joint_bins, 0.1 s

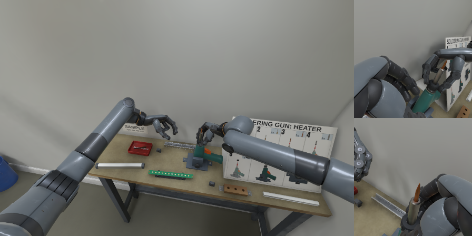R joints 60 46 -74 91 59 -32 61, 648 -2 168, -13 45 -88, 96 26 0, 25, tips 17 25 124, 25 66 125, 6 66 125, -13 40 66. L joints 35 34 -15 73 97 -73 0, 626 133 205, -40 -72 -57, -87 49 -1, 28, tips 17 -25 124, 25 -69 125, 6 -69 125, -13 -40 66. Torso joints 703. Base. Camera 135 16 709, 76 14 -63, 18 -98 0

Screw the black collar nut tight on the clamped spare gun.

119 125 134 133 99 115 159 22 128 133 126 127 126 128 128 126 127 128 128 128 128 128 128 127 128 128 128 73 128 128 128 128 128 128 128 128 128 128 128 128 128 128 128 128
